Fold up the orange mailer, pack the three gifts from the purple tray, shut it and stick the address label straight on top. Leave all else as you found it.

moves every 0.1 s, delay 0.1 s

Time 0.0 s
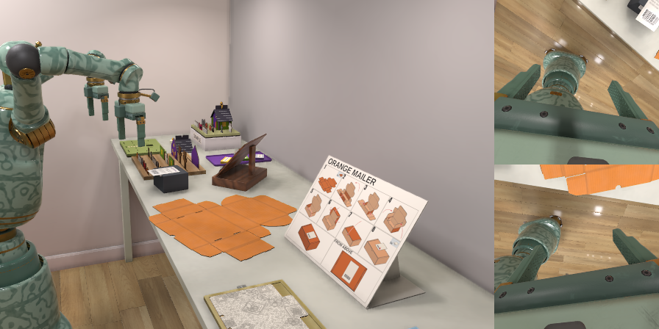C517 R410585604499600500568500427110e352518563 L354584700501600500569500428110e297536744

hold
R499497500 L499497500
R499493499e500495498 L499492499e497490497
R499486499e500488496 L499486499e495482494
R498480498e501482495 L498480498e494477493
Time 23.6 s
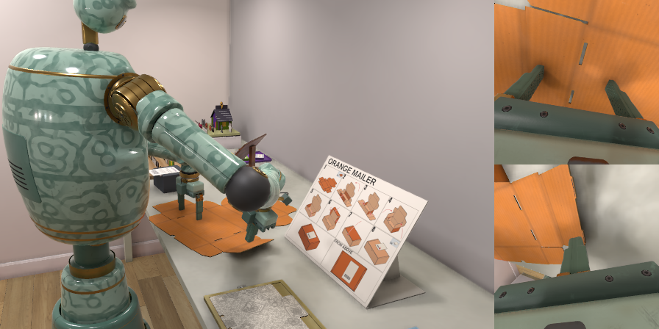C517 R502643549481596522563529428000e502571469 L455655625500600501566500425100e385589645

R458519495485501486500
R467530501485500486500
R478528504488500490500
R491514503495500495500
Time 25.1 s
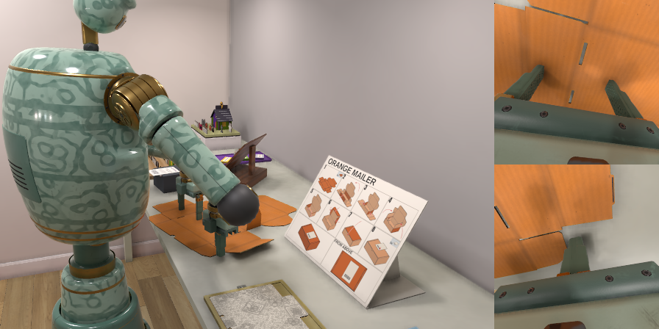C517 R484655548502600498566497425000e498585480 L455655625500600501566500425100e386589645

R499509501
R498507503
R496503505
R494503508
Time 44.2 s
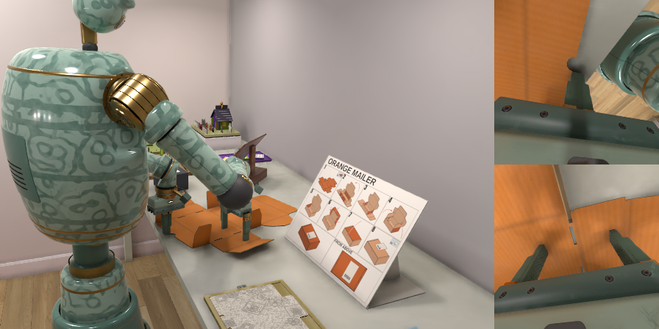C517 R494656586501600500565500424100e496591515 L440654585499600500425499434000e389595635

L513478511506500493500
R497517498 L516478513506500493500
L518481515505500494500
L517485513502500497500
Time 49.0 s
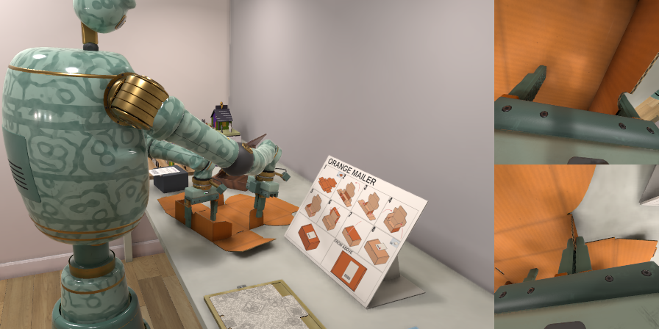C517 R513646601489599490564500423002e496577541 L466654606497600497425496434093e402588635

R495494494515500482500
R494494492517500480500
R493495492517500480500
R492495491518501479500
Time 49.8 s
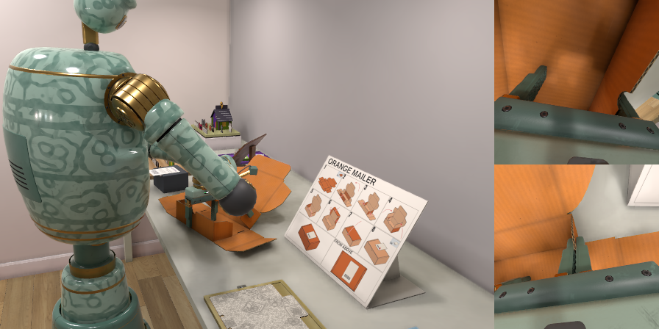C517 R506643595544582537564500423002e497590506 L467654606498600497424496435092e402588635

R495499494509500489500
R496499496505500494538
R497499498
hold
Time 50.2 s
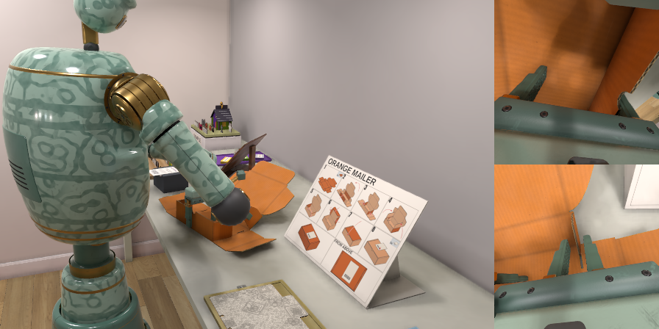C517 R503643593555570547564501423037e493594499 L467654606498600497424496435092e401588635

hold
R502498501498501501520
R503484501491501510500e510491511
R502472503484498518533e518483519
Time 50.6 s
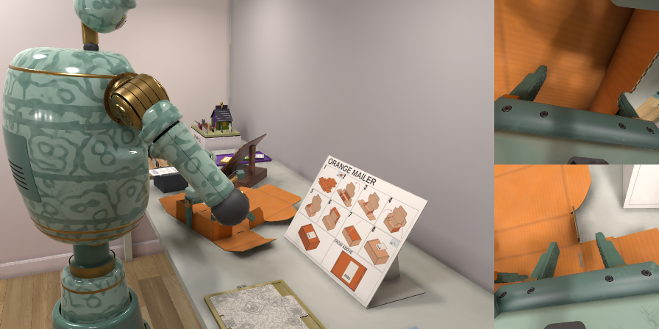C517 R503642593554572544563500423060e493594499 L467654606498600497424496435092e401588635

R500478505482487514500
R497492506485476506500
R498500504487472502500
R499501503488471501500
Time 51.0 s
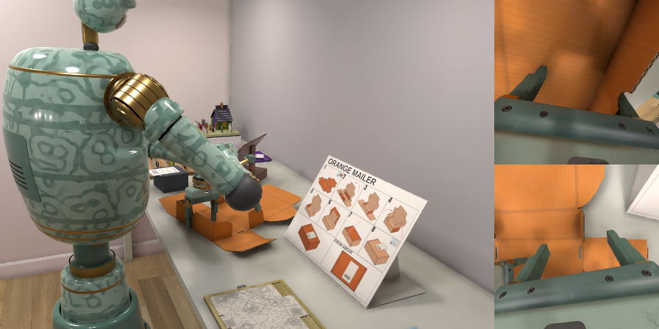C517 R503635595532588534580494440093e500587505 L467654606498600497424496435092e402588635

R500501503488471501500
R501501503488471501500
R503500502488471501500
R504499502488471501500
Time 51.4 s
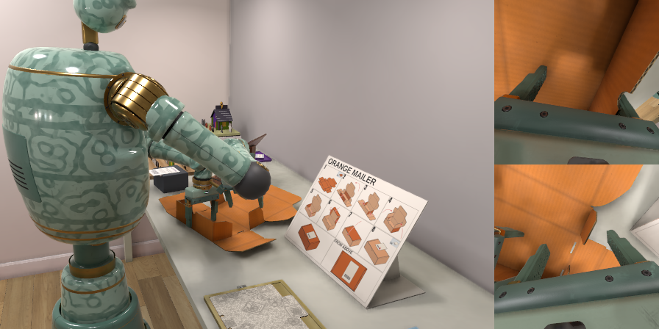C517 R503635596516594529598489481093e505580508 L467654606498600497424496435092e401588635

R505498502488471500500
R506498502488471500500
R507498502488471501500
R509497503488471501500
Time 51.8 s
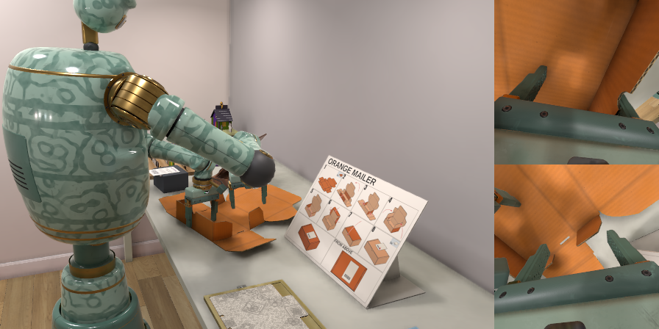C517 R505634596505599516596491526093e508575514 L467654606498600497424496435092e401588635

R510497504489472501500
R510497504489473501500
R507498502493483500500
R503499501
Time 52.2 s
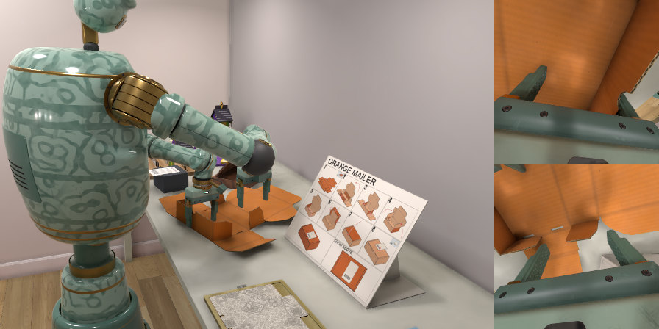C517 R510632597500600500577500563093e508570525 L467654606498600497424496435092e402588635

R500500500500499500500
R500500501500500500500
R501503501
R501513501
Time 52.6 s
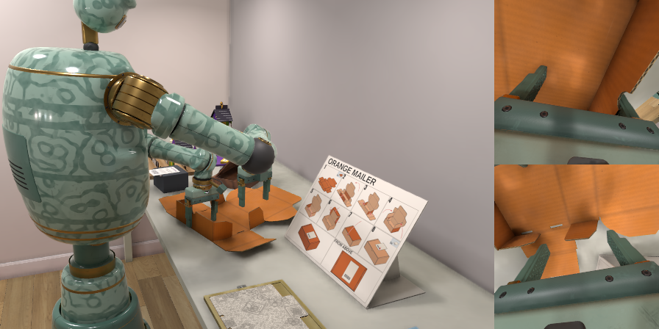C517 R510632597500600500577500564093e508570525 L467654606498600497424496435092e401588635

R501524500500501500500
R501529501
R500527500500501500500
R495513496498501502500
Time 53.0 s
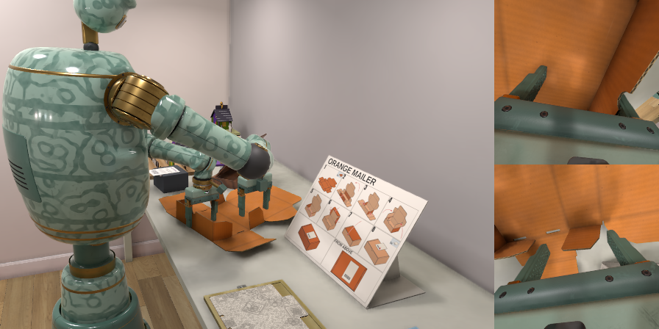C517 R510642597500600500578500563093e506574526 L467654606498600497424496435092e401588635

R490498491497500504500
R487488488497500504500
R484486486496500504500
R481488484
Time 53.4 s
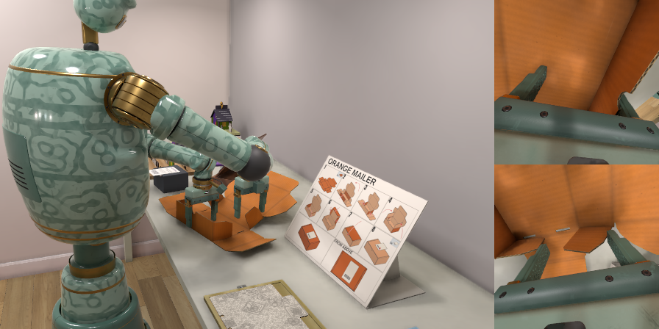C517 R505641593495600496578506563093e506575525 L467654606498600497424496435092e402588635

R480491483497500503500
R480497483
R481501485
R482507486500500500500
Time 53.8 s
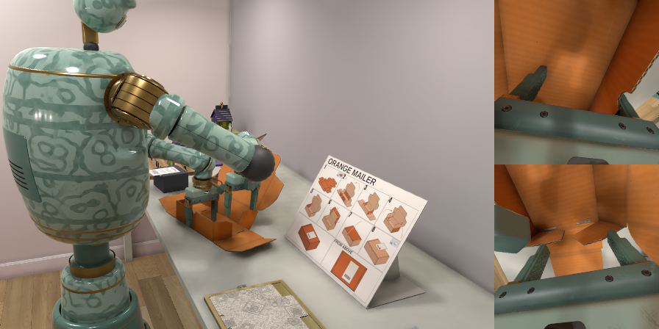C517 R497637587493600494578509562093e508573520 L467654606498600497424496435092e401588635

R486512488502500498500
R491513492503500497500
R496512496502500497500
R500511499
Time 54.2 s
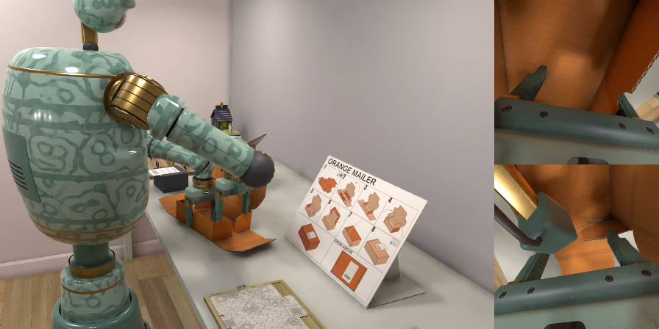C517 R492639583499600499578502563093e508575514 L467654606498600497424496435092e402588635

R501511500
hold
hold
L494505497497499505503e499504496
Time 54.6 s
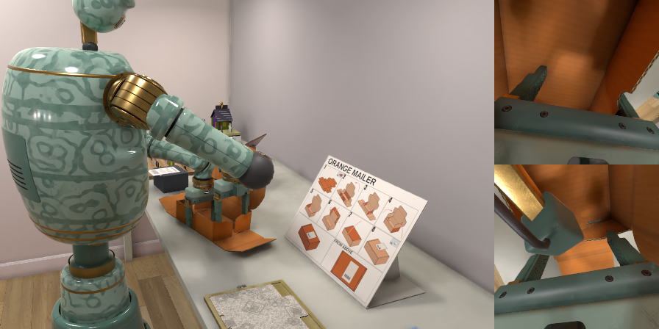C517 R492640583501600500578499562092e508576513 L467654606498600497424496435092e402588635

L493499496
L492486496
L494472497
L496468498
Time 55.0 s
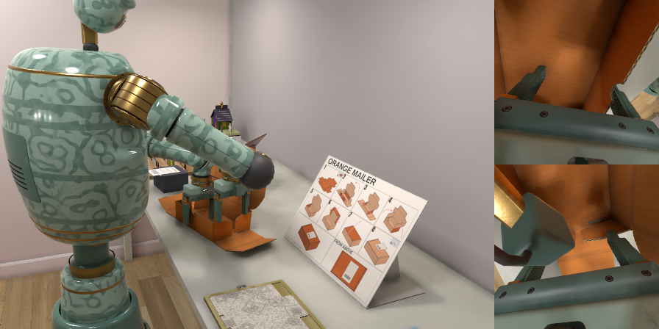C517 R492640583501600500578499562092e508576513 L464650605495600495425493434095e401588635

L495471499
L495472500
L495474503499498501460
L494479517497488499460
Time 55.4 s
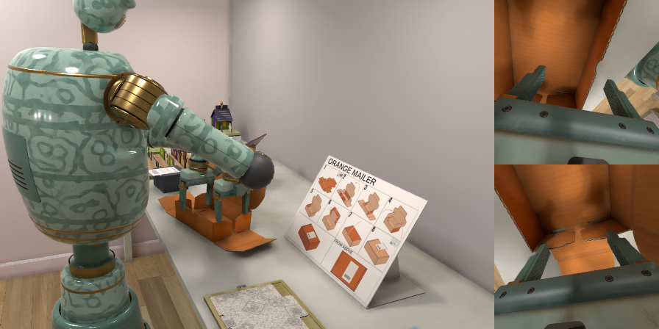C517 R492640583500600500578500562092e508576513 L462637604494600494425492434095e401583641

L492486532494477498460
L486493538492471497460
L480498537492470497460e453502519
L476501534493471497478e449503515
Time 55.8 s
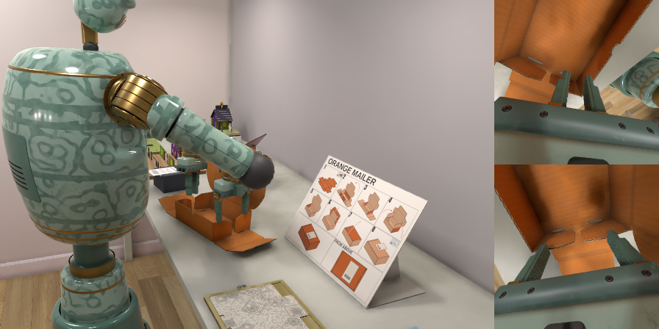C517 R492640583500600500578500562092e508576513 L457631617502599485451487413012e391580651

L474503533493471496500e447501512
L473506531493471496500e446500509
L472508531493470497500e447498505
L472510530493471497500
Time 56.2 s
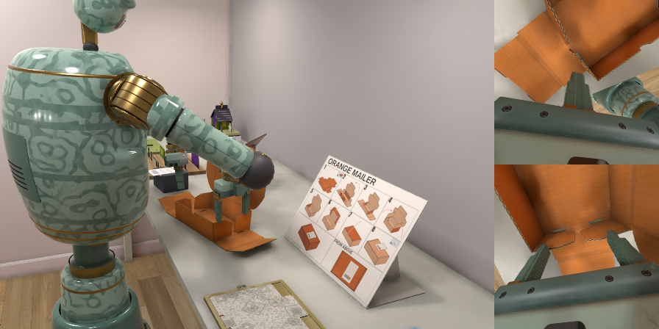C517 R492640583500600500578500562092e508576513 L445633631516596478492479403000e368580657

L473511529492471497500
L473513528492471497500
L473513528493471496500
L473513527493471496500
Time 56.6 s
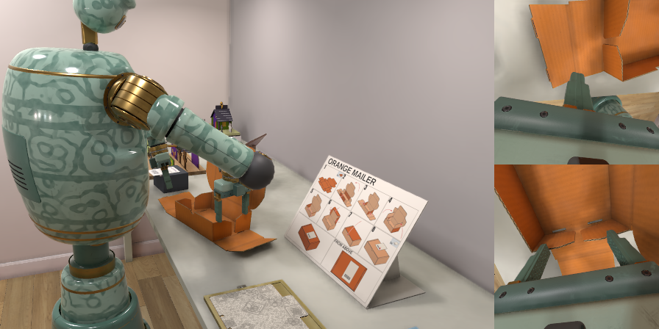C517 R492640583500600500578500562092e508576513 L433638644531592477533467411000e347578657

L475512526494472497500
L485508517496482498500
L496503506
hold
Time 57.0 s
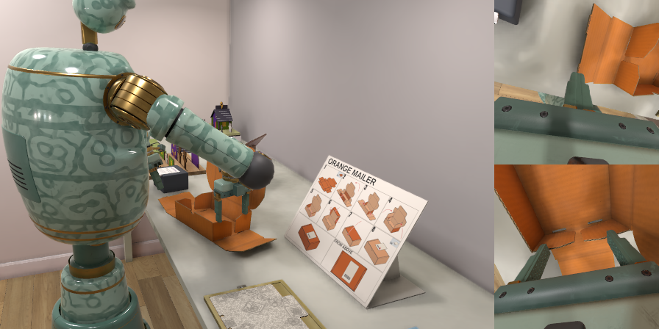C517 R492640583500600500578500562092e508576513 L424641653542589482557459429000e332572655

hold
R501510499498500502496 L502522500496499495500
R500511499498500503500 L503541498492498489500
L507532493490498489500
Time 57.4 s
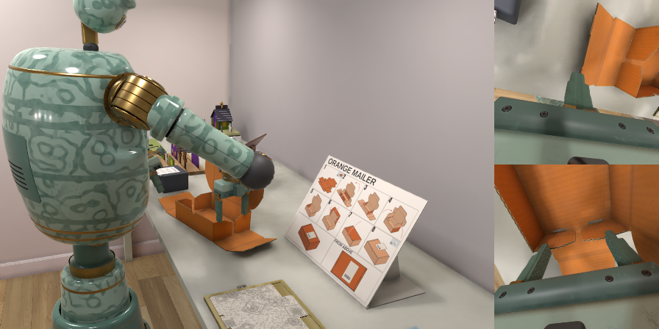C517 R492640583500600500578500562088e508576513 L424647653546586479556453431000e332574654

R500510499 L513510487491499491500
L516486484491499492500
L515470483490500492525
L516466482491500492500
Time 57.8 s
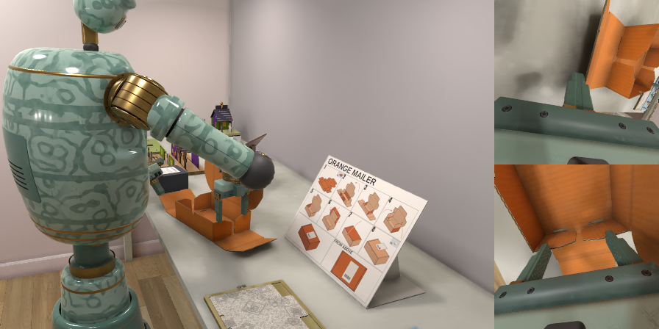C517 R492640583499600500578501562088e508576513 L429648647558575468549437440000e333579650

L519470482492500494540
R500510499498500502500 L527477483493502498525
L536484485495505502535
L541494489496507505500
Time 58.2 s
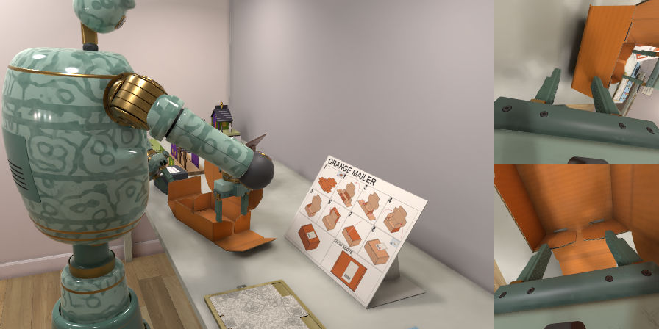C517 R491640583499600499578501562088e508576513 L438636639561568459544428446065e334579651

L543501492495508506503
L546507492494508506500
L548509489496507506500
L538508485503502505500
